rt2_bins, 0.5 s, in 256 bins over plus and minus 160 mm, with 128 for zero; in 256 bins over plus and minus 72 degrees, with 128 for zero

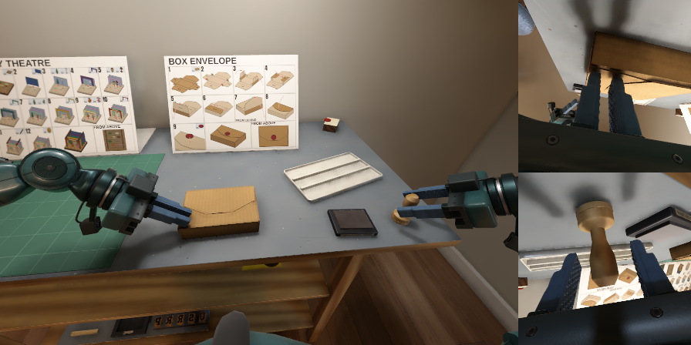R 384 -356 51, 54 54 -64, -71 71 0, 52. L 399 113 49, 3 -77 -64, 100 2 2, 10. Base. Head -6 38. Camera 114 -9 373, 78 -8 -62, -10 -99 0

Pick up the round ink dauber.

0 128 128 128 128 128 128 254 128 128 128 128 128 128 231 128 128 128 128 128
